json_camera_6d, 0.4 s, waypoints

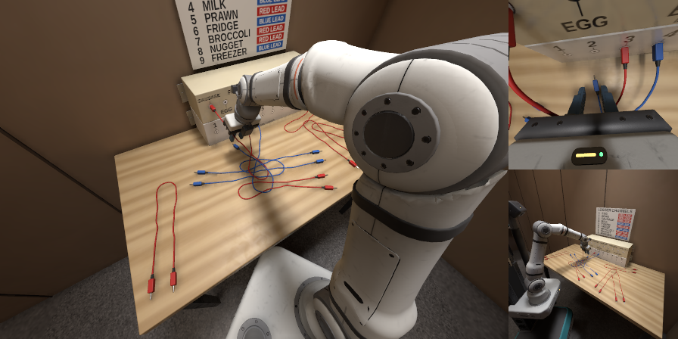R -66 -122 634, -29 36 89, 84 -35 42, 29. Base. Head 26 52. Camera 491, 0 -62 -78
{"arm": {"position": [-0.066, -0.122, 0.634], "rotation": [-0.463, -0.865, 0.195, 0.838, -0.355, 0.415], "gripper": 0.029}, "base": [0.000, 0.000, 0.000], "head": [0.450, 0.902]}

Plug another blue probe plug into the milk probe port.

{"arm": {"position": [-0.067, -0.099, 0.687], "rotation": [-0.549, -0.835, 0.035, 0.773, -0.491, 0.400], "gripper": 0.029}, "base": [0.000, 0.000, 0.000], "head": [0.449, 0.902]}
